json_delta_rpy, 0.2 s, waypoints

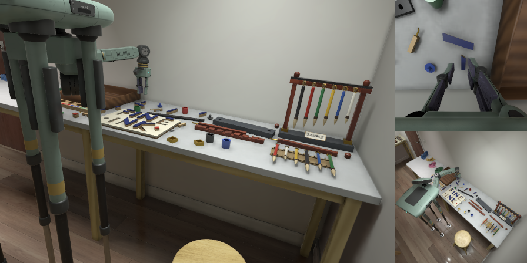R 787 -91 897, -1 0 -100, 29 96 -1, 30. Base. Camera -710 -598 1243, 93 8 -36, 12 -99 8

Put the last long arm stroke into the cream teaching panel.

{"arm": {"position": {"x": 11.7, "y": 2.9, "z": -21.0}, "rotation": {"roll": 0.2, "pitch": -0.6, "yaw": 0.0}}, "base": {"forward": 0.0, "left": -0.1, "turn_left": 0.0}}
